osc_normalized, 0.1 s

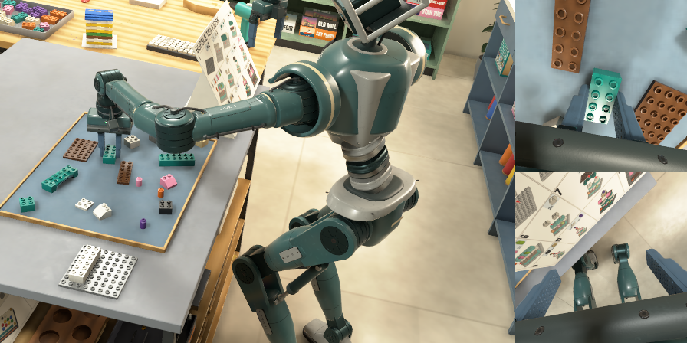R 411 -67 249, 0 0 -100, 0 -100 0, 110. L 455 470 26, -1 0 -100, 71 70 -1, 30. Base. Camera -687 1328 979, 49 -66 -57, -74 -66 13

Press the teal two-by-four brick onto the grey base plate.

[0.000, 0.000, 0.000, 0.000, 0.000, 0.000, -1.00, -0.008, 0.005, 0.072, 0.000, 0.000, 0.000, 0.65, 0.000, 0.000, 0.000]
